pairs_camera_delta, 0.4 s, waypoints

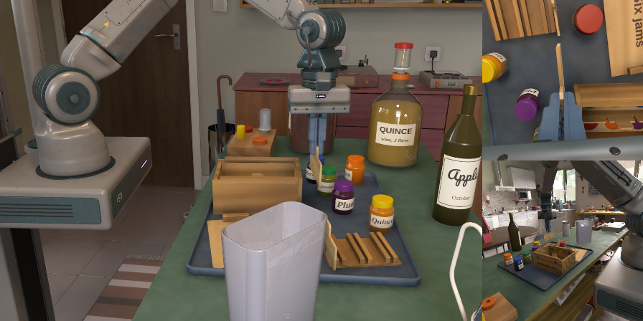R 148 -25 903, 1 95 31, -100 2 -1, 2. Camera 466, -1 -94 -35

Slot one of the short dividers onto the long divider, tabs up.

position x=-83 y=-28 z=+108 rotation rx=-1.6 ry=+3.3 rz=+1.3 grip=-2
